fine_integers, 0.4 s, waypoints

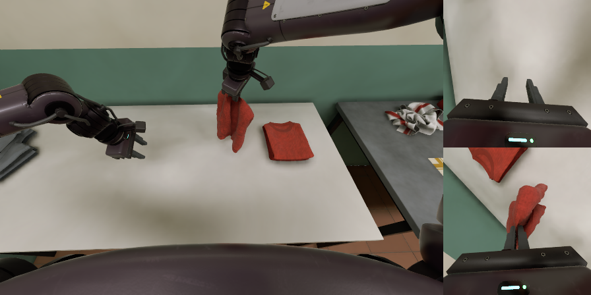R 606 -49 268, 35 -2 -94, -79 54 -31, 4. L 457 276 162, 26 -14 -96, -97 -1 -26, 40. Base. Head 0 54. Camera 129 2 637, 58 0 -82, 0 -100 0
60584,-4876,26825,-13568,24768,-2714,390,45733,27635,16194,-21235,21505,-4364,3950,0,0,0,0,9491

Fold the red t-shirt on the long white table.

62024,-4150,26500,-16726,22662,-3448,71,45714,27641,16163,-21231,21507,-4358,3950,2,-1,0,3,9473
